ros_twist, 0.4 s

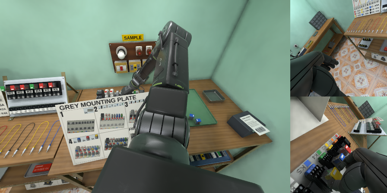R 328 -569 874, 6 -10 -99, 91 42 2, 10, tips 16 24 104, 14 53 105, 6 38 52, -8 36 47, -18 35 43. L 507 258 1161, 0 0 -100, -100 0 0, 81, tips 13 10 103, 18 -89 104, 3 -90 105, -11 -90 102, -24 -88 86. Base. Head -75 43. Camera 73 -79 1406, 19 -71 -68, -97 -26 0

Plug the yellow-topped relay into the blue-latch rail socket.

right_twist: {linear: {x: -0.009, y: -0.002, z: 0.048}, angular: {x: 0.00, y: 0.00, z: 0.02}}
right_gripper: {position: 0.016}
right_thumb: {thumb_x: -0.002, thumb_y: -0.018, thumb_z: 0.001}
right_index: {index_x: 0.000, index_y: 0.018, index_z: 0.001}
right_middle: {middle_x: 0.000, middle_y: -0.001, middle_z: 0.004}
right_ring: {ring_x: 0.000, ring_y: 0.000, ring_z: 0.000}
right_little: {little_x: 0.000, little_y: 0.000, little_z: 0.000}
left_twist: {linear: {x: 0.001, y: -0.003, z: 0.000}, angular: {x: 0.00, y: 0.00, z: 0.00}}
left_gripper: {position: 0.081}
left_thumb: {thumb_x: 0.000, thumb_y: 0.000, thumb_z: 0.000}
left_index: {index_x: 0.000, index_y: 0.000, index_z: 0.000}
left_middle: {middle_x: 0.000, middle_y: 0.000, middle_z: 0.000}
left_ring: {ring_x: 0.000, ring_y: 0.000, ring_z: 0.000}
left_little: {little_x: 0.000, little_y: 0.000, little_z: 0.000}
cmd_vel: {linear: {x: 0.000, y: 0.000}, angular: {z: 0.000}}
head: {pan: 0.00, tilt: 0.00}
